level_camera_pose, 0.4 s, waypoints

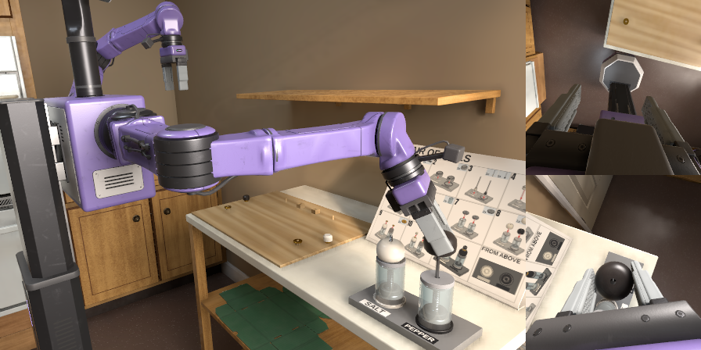R 296 290 630, 45 86 -22, -44 0 -90, 52. L -281 19 1297, 0 100 0, 60 0 -80, 94. Base. Camera 475, -1 24 97, 100 5 0
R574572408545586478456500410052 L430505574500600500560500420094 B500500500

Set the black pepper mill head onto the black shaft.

R574574408545586478456500410040
